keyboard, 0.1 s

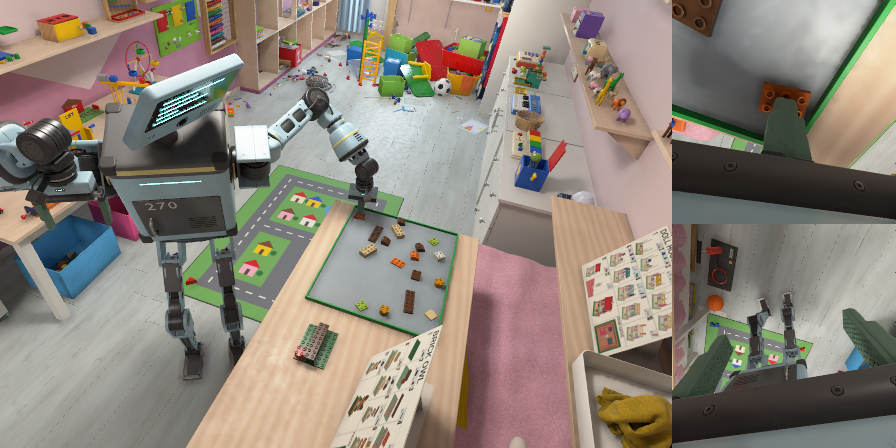R -540 655 719, 0 100 0, -98 0 -21, 110. L 180 1049 1306, 0 100 0, -99 0 14, 0. Base. Camera 1081, 5 65 76, 100 -8 0

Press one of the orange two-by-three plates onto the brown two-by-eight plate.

L> d1 f2
